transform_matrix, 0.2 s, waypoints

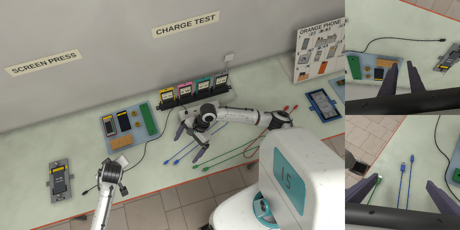R 445 81 86, -10 47 -88, 98 20 0, 128. L 489 402 190, 42 11 -90, -25 97 0, 25. Base. Camera 105 226 1215, 42 -13 -90, -44 -90 -7
right matrix: -0.179 0.979 -0.099 0.445 0.859 0.205 0.469 0.081 0.479 -0.001 -0.878 0.086; gripper: 0.128
left matrix: -0.873 -0.248 0.420 0.489 -0.223 0.969 0.107 0.402 -0.434 0.000 -0.901 0.190; gripper: 0.025
base: 0.000 0.000 0.000

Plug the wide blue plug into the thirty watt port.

right matrix: -0.188 0.978 -0.091 0.443 0.855 0.209 0.475 0.086 0.483 0.012 -0.875 0.078; gripper: 0.088
left matrix: -0.869 -0.246 0.430 0.490 -0.223 0.969 0.105 0.402 -0.442 -0.005 -0.897 0.191
